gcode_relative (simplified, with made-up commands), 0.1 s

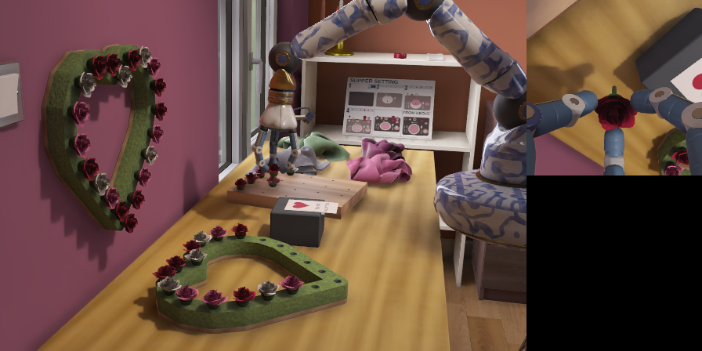R 607 104 141, 7 6 -100, -30 95 4, 32, tips 0 -24 146, 21 12 146, -20 12 146. Base. Camera 300 1563 529, 21 -94 -27, -97 -23 1

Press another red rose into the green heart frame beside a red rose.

G91 G1 X-2.8 Y23.6 Z-0.3 A-0.1 B0.0 C-0.5 S17.0
